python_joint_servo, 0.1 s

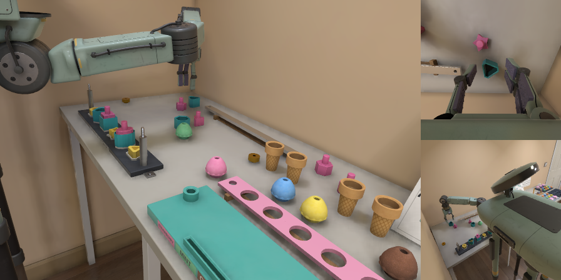R joints 16 97 -83 75 -84 99 -121, 783 223 97, -2 0 -100, -2 100 0, 58. Torso joints 618. Base. Camera 176 -767 370, 55 73 -41, 82 -57 6
arm.servo_j([0.285, 1.701, -1.452, 1.317, -1.462, 1.728, -2.109])
arm.gripper.move(0.058)
torso.move(0.618)
base.move(0.000, 0.000, 0.000)

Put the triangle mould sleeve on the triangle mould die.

arm.servo_j([0.244, 1.676, -1.483, 1.217, -1.504, 1.698, -2.298])
